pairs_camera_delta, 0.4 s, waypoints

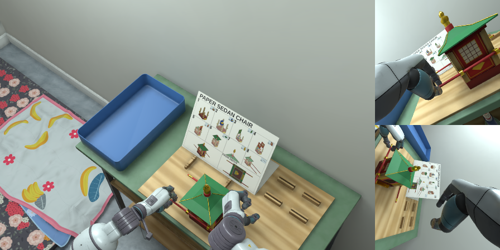R 211 277 1483, 69 18 70, -34 -77 54, 23, tips 21 27 153, 23 88 154, 8 55 93. L -69 316 1860, 38 19 90, -53 84 5, 3, tips 21 -47 153, 29 -70 155, 6 -70 155. Base. Camera 1761, -8 -60 -80

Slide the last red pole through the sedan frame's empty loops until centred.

R: position x=+0 y=+0 z=+0 grip=-1 thumb thumb_x=+0 thumb_y=+0 thumb_z=+0 index index_x=-1 index_y=+0 index_z=+0 middle middle_x=+0 middle_y=+0 middle_z=-1 | L: position x=+3 y=+2 z=-2 rotation rx=+0.0 ry=+0.1 rz=+0.1 grip=-3 thumb thumb_x=+1 thumb_y=-14 thumb_z=-5 index index_x=+0 index_y=+10 index_z=-4 middle middle_x=+1 middle_y=+6 middle_z=-3 | base forward=+0 left=+0 turn_left=+0.0
